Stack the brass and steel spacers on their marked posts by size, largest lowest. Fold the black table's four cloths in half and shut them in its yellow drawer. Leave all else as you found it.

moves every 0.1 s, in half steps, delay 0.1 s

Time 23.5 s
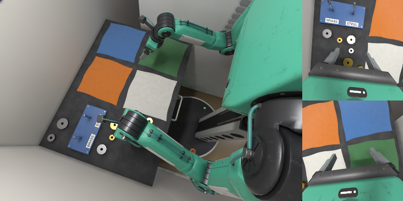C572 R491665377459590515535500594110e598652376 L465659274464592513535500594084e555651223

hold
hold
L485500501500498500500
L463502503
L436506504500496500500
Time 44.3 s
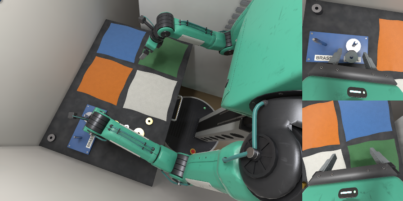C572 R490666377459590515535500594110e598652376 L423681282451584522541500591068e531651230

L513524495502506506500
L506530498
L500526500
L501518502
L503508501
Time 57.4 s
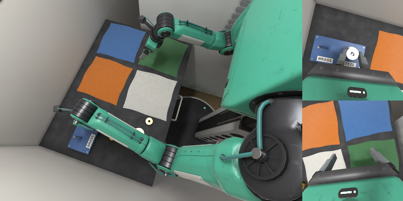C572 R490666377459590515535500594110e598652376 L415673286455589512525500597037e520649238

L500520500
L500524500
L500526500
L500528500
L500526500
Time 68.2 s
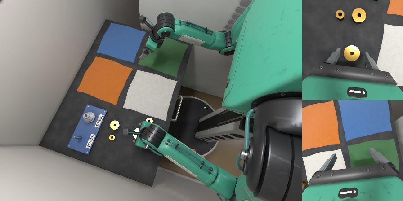C572 R490665377459590515535500594110e598652376 L481688266463592512530500595077e580643210

L502518499
hold
hold
hold
L502498499500500500460
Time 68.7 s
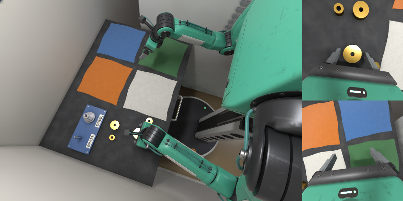C572 R490665377459590515535500594110e598652376 L481693266463592512530500595077e580643210

L502500499500500500460
L502500499500500500460
L503500501500500500490
L503500501500500500490
L503500501500500500490
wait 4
L500482500
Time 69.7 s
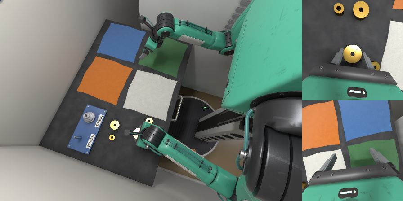C572 R490666377459590515535500594110e598652376 L481693266463592512530500595057e580643210

L498462501
L487444498
L473438497501498502500
L446448496501494502500
L423464493500490500500
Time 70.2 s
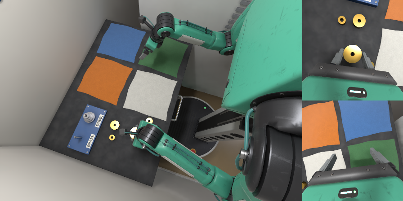C572 R490665377459590515535500594110e598652376 L477682266463592512529500596057e577644210

L413472493500488500500
L410474492500488500500
L413474493498488501500
L412472491499488503500
L413472493501488502500
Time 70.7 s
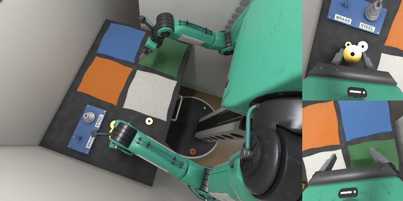C572 R490666377459590515535500594110e598652376 L452675264462592507518500598057e555650218

L413472493501488502500
L410474492500488500500
L410478492500488500500
L413484493501492502500
L414490492499496503500
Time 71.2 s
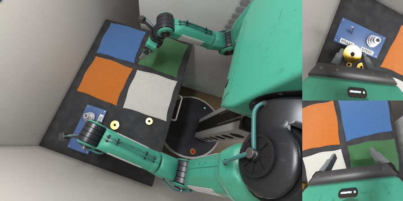C572 R490666377459590515535500594110e598652376 L427669262462592503507499600057e531650225

L421496492
L430500495
L450500497
L467498497
L485496499
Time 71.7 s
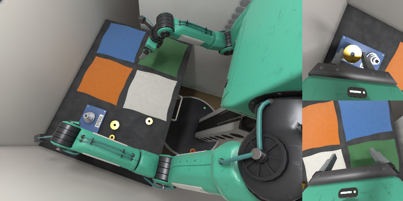C572 R490666377459590515535500594110e598652376 L408670260462592502506500600057e515646229

hold
hold
hold
hold
L502500499
L504502499
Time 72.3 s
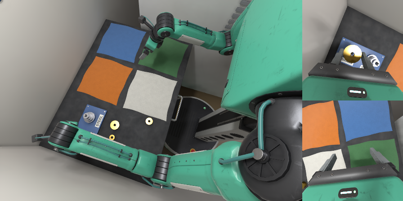C572 R490666377459590515535500594110e598652376 L407670260461592502506500600057e513645229

L504504501500498500500
L503508501
L503512501
L502514499
L504514499
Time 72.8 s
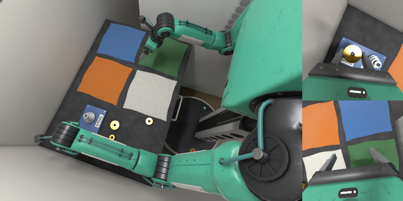C572 R490666377459590515535500594110e598652376 L407673260461592502505500600057e514646230

L503516501
L503524501
L502530499
L500532500
L503532501
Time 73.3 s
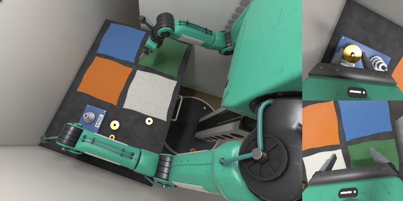C572 R490665377459590515535500594110e598652376 L407681260462592502505500600057e515646230

L503532501
L502532499
L502522499
L503512501
hold
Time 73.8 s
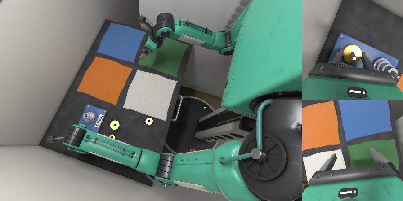C572 R490666377459590515535500594110e598652376 L407689260461592502505500600057e517647230

hold
L502498499
hold
L502500499500500500510
L502498499500500500509
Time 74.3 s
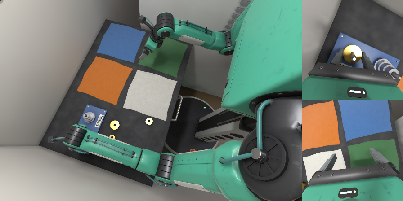C572 R490665377459590515535500594110e598652376 L407690260461592502505500600059e517647230

L503498501
hold
hold
hold
L513484500
L527472497
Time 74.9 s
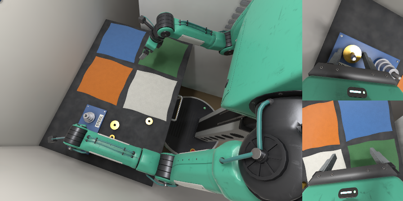C572 R490666377459590515535500594110e598652376 L407690260461592502505500600066e517647230

L545468497
L561468499500502500500
L574474505500506500500
L577480515500510500500
L579490531500518500500
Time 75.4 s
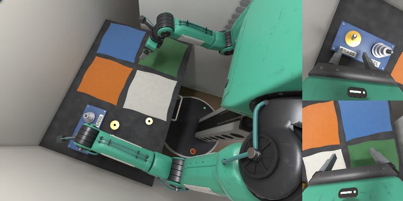C572 R490665377459590515535500594110e598652376 L422682261461592503508500600066e527649226

L577496543500524500500
L576500547500526500500
L576502547500528500500
L571508545502528499500
L561516540502524499500
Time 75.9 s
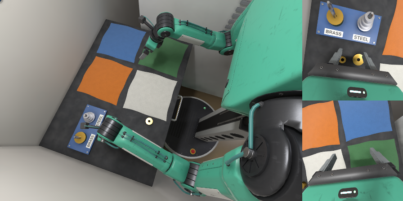C572 R490666377459590515535500594110e598652376 L443682272463592512531500595066e542651222

L539532526499514498500
L519546510
L507544502
L502532499
L502516499
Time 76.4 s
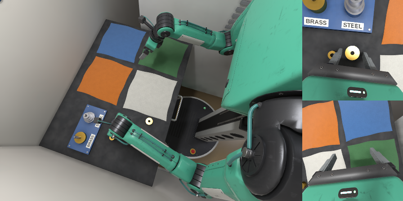C572 R490666377459590515535500594110e598652376 L450692277465592515539500592066e548651220

hold
hold
hold
L502498499501500502460
L502498499501500502460
L502498499500500500460
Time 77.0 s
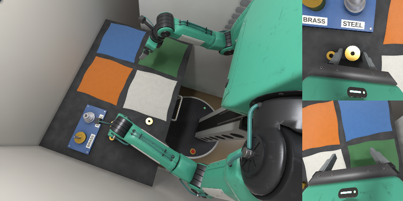C572 R490666377459590515535500594110e598652376 L450693277464592515539500592054e549651220

L503498501500500500490
L503498501500500500490
L502498499500500500490
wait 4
L500480500
L496458499
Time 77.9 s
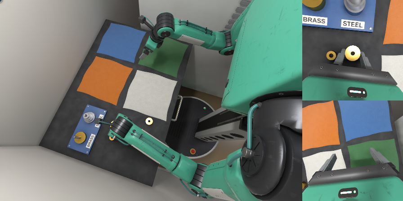C572 R490666377459590515535500594110e598652376 L450693277465592515539500592048e549651220

L485440495500496500500
L473432489500492500500
L450436480500480500500
L430446472500470500500
L421452469500466500500
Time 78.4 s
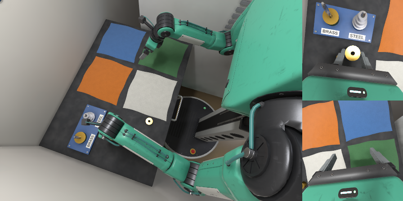C572 R490665377459590515535500594110e598652376 L441678273463592511529500596048e542651222

L420456465498468501500
L418466466499474503500
L418478466501484502500
L423490468500492500500
L431498474
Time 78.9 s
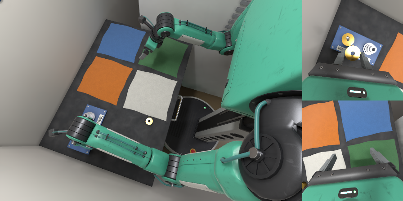C572 R490666377459590515535500594110e598652376 L418669264462592503506500600048e523649229

L448502480
L467500484
L485498493
hold
hold
